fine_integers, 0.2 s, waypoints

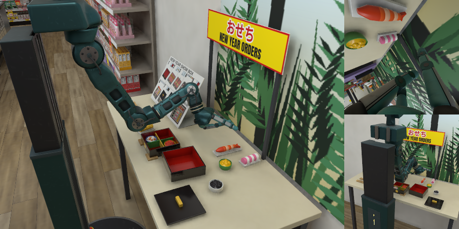R 613 -89 141, 77 -43 -47, 57 15 81, 75, tips 0 35 135, 45 26 164, -43 25 164. Base. Camera 88 -1014 810, 25 83 -49, 96 -29 -2
61290,-8936,14123,15295,14085,3910,7451,0,3497,13503,4547,2625,16355,-4260,2459,16390,0,0,0

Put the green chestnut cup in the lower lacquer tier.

62427,-9022,13322,13641,16764,2927,7606,0,3495,13557,4632,2717,16357,-4322,2537,16393,12,0,-8
